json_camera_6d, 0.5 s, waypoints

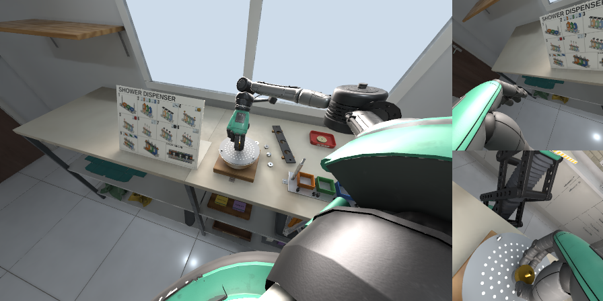R 60 -26 627, 0 68 73, -28 70 -66, 22, tips 15 29 124, 24 64 125, 6 68 125, -9 40 60, -21 40 54. L -363 17 202, -2 69 73, 53 62 -58, 96, tips 15 12 123, 21 -106 124, 4 -106 125, -13 -107 122, -28 -104 102. Base. Head -32 45. Camera 555, 2 -69 -72
{"right": {"position": [0.060, -0.026, 0.627], "rotation": [0.959, 0.209, -0.192, -0.284, 0.699, -0.656], "gripper": 0.022, "thumb": [0.015, 0.029, 0.124], "index": [0.024, 0.064, 0.125], "middle": [0.006, 0.068, 0.125], "ring": [-0.009, 0.040, 0.060], "little": [-0.021, 0.040, 0.054]}, "left": {"position": [-0.363, 0.017, 0.202], "rotation": [0.849, -0.374, 0.373, 0.528, 0.622, -0.579], "gripper": 0.096, "thumb": [0.015, 0.012, 0.123], "index": [0.021, -0.106, 0.124], "middle": [0.004, -0.106, 0.125], "ring": [-0.013, -0.107, 0.122], "little": [-0.028, -0.104, 0.102]}, "base": [0.000, 0.000, 0.000], "head": [-0.557, 0.785]}

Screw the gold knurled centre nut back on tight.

{"right": {"position": [0.060, -0.026, 0.627], "rotation": [0.171, 0.719, -0.674, -0.985, 0.118, -0.123], "gripper": 0.006, "thumb": [0.017, 0.048, 0.118], "index": [0.023, 0.054, 0.122], "middle": [0.006, 0.058, 0.121], "ring": [-0.010, 0.041, 0.057], "little": [-0.021, 0.041, 0.052]}, "left": {"position": [-0.363, 0.017, 0.202], "rotation": [0.849, -0.374, 0.374, 0.528, 0.621, -0.579], "gripper": 0.096, "thumb": [0.015, 0.012, 0.123], "index": [0.021, -0.106, 0.124], "middle": [0.004, -0.106, 0.125], "ring": [-0.013, -0.107, 0.122], "little": [-0.028, -0.104, 0.102]}, "base": [0.000, 0.000, 0.000], "head": [-0.557, 0.784]}
